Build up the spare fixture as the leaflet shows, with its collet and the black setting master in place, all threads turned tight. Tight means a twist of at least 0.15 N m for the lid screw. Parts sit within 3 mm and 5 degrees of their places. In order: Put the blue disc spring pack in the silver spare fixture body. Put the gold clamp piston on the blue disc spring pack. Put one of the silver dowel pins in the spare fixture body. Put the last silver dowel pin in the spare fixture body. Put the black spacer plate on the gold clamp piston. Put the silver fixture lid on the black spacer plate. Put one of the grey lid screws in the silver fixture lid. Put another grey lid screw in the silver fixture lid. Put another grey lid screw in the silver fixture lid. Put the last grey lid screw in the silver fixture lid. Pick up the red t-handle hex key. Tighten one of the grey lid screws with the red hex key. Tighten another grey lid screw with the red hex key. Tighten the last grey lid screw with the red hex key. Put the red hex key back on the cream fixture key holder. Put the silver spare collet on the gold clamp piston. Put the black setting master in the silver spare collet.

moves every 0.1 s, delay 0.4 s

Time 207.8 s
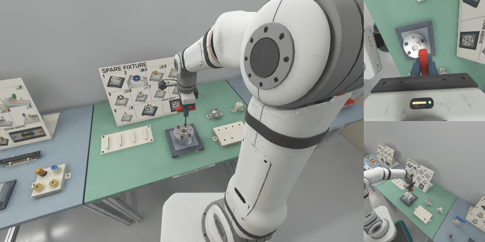C550 R502621362500600500490500600017e528517286

R501500500499557500500
R501500500500557499500
R501500500500557499500
R501500500500556500500
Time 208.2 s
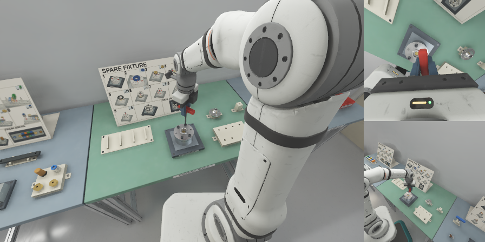C550 R502621362500600500567500574017e528517286

R501500500500556500500
R501500499500557500500
R501500499500557500500
R500500499500557500500
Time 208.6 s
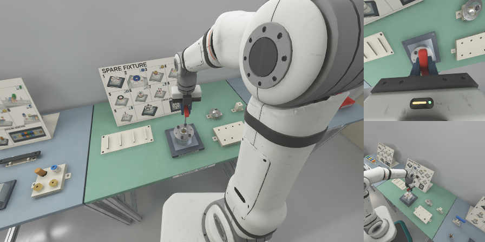C550 R503621363500600500600500499017e528517286

R500500499500557499500
R500500499500556499500
R500500499500556500500
R500500499500557500500
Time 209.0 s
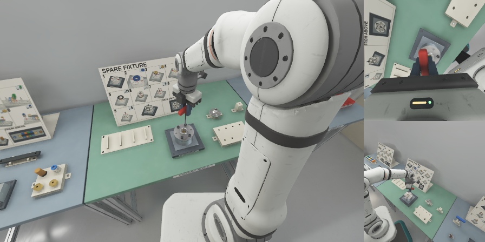C550 R503621362500600500567500425017e528517286

R500500499500557500500
R500500499500557500500
R500500499500553500500
R499497500500533500500
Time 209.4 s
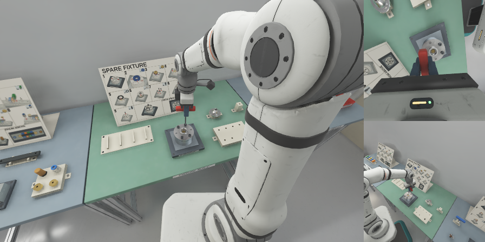C550 R503621362500600500490500401017e528517286

R500494500500508499500
R500494500500477500500
R500497500500453501500
R501499501500442501500
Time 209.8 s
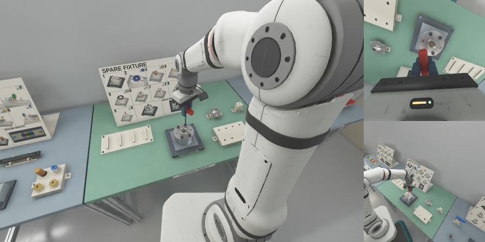C550 R503621362500600500420500440017e528517286

R501500501500440500500
R500500501500440500500
R499499501500440501500
R500499501500440501500
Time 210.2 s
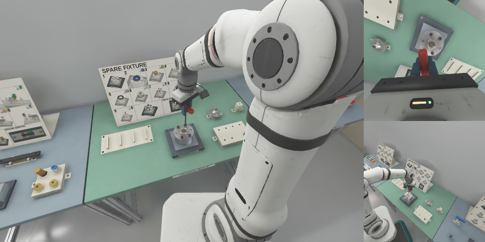C550 R503620362500600500437500422017e528517285

R500500501500440501500
R499500501500440500500
R499500501500439500500
R499500500500439500500
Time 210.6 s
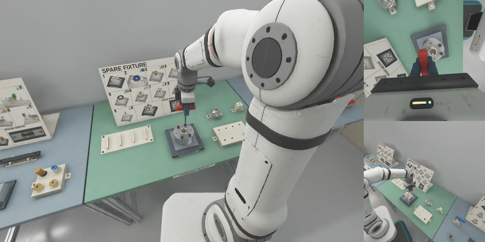C550 R503620362500600500520500402017e528517285

R500500499500440501500
R499500499500440501500
R499499500500440500500
R499499500500439500500
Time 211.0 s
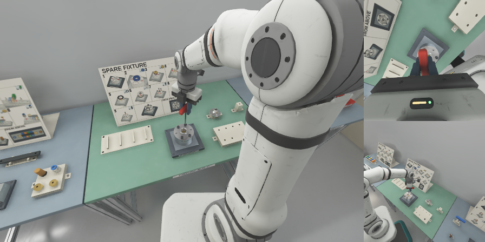C550 R503620363500600500589500454017e528517286

R499500499500439500500
R500500499500440500500
R500500499500440500500
R500499499500439501500
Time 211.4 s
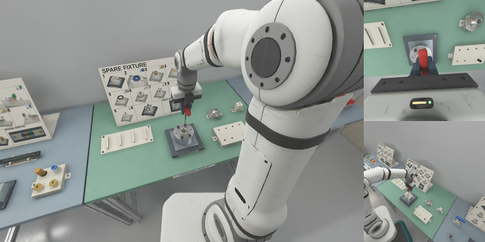C550 R502620363500600500592500540017e528517286

R500499499500439501500
R501499499500440501500
R501500499500440500500
R501500499500441500500
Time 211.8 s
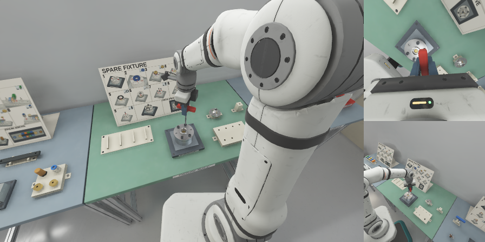C550 R502620362500600500526500597017e528517285

R500500499500447500500
R500503500500467501500
R500505500
R500504500
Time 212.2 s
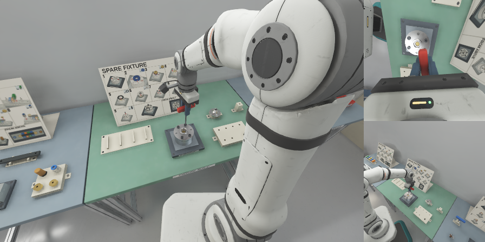C550 R502620362500600500441500581017e528517285

R500502500500500500500
hold
hold
R500499500500524500500
